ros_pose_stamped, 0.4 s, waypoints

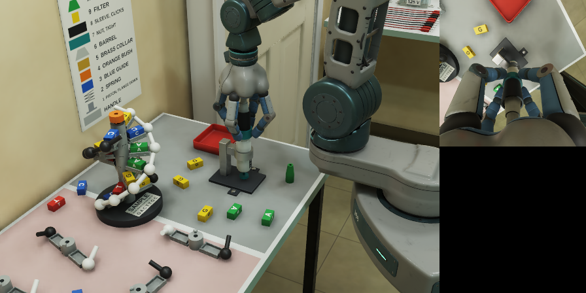R 334 -288 147, 0 0 -100, -78 62 0, 39, tips 0 -28 158, 28 0 158, 0 29 158, -29 0 158. Base. Camera 563 723 727, -14 -84 -52, -98 19 -3
pose: {position: {x: 0.3338, y: -0.2880, z: 0.1470}, orientation: {x: -0.436, y: 0.900, z: -0.001, w: 0.001}}
gripper: {position: 0.0385}
thumb: {thumb_x: 0.0000, thumb_y: -0.0285, thumb_z: 0.1576}
index: {index_x: 0.0280, index_y: 0.0000, index_z: 0.1578}
middle: {middle_x: 0.0000, middle_y: 0.0290, middle_z: 0.1576}
ring: {ring_x: -0.0291, ring_y: 0.0000, ring_z: 0.1576}
base: {forward: 0.0000, left: 0.0000, turn_left: 0.000}

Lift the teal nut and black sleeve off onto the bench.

pose: {position: {x: 0.3337, y: -0.2880, z: 0.1470}, orientation: {x: -0.436, y: 0.900, z: -0.001, w: 0.001}}
gripper: {position: 0.0184}
thumb: {thumb_x: 0.0000, thumb_y: -0.0113, thumb_z: 0.1501}
index: {index_x: 0.0028, index_y: 0.0000, index_z: 0.1454}
middle: {middle_x: 0.0000, middle_y: 0.0043, middle_z: 0.1459}
ring: {ring_x: -0.0047, ring_y: 0.0000, ring_z: 0.1461}
